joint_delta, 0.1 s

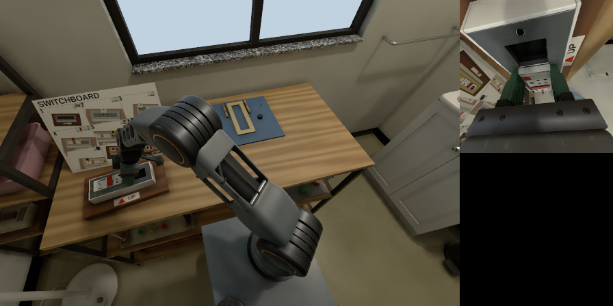R joints -42 44 89 37 37 97, 433 426 87, -6 44 -90, -99 -12 0, 44. Torso joints 496. Base. Camera 9 148 712, 55 -15 -82, -26 -97 0

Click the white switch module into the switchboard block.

R500501498495503506512 B500500500
